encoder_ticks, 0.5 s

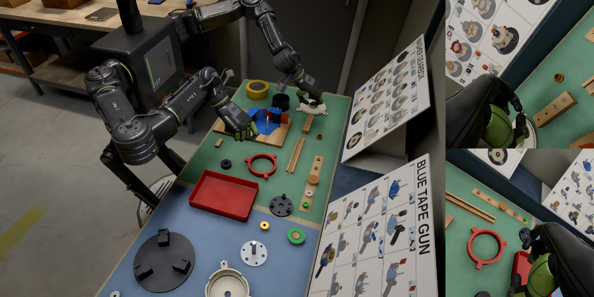R joints 93 40 -91 126 56 -93 95, 447 -122 152, 0 0 -100, 98 -18 0, 27, tips 16 18 107, 16 76 108, 6 43 74, -10 40 66, -21 39 59. L joints 105 30 -120 88 60 -61 66, 611 199 99, 1 27 -96, -100 1 -1, 0, tips 17 -35 107, 19 -54 108, 7 -44 64, -10 -42 58, -21 -41 52. Torso joints 436. Base. Camera 712 -769 799, -33 63 -70, 92 40 -7
3109,2504,1015,3478,2683,987,3126,27,16,18,107,16,76,108,6,43,74,-10,40,66,-21,39,59,3239,2392,678,3050,2732,1354,2794,0,17,-35,107,19,-54,108,7,-44,64,-10,-42,58,-21,-41,52,436,0,0,2048

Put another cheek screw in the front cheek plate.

3109,2504,1015,3476,2683,988,3124,26,16,18,107,16,76,108,6,43,74,-10,40,66,-21,39,60,3303,2417,690,3301,2712,1215,2958,0,18,-39,104,20,-50,106,7,-45,64,-10,-41,58,-21,-41,52,436,0,0,2048
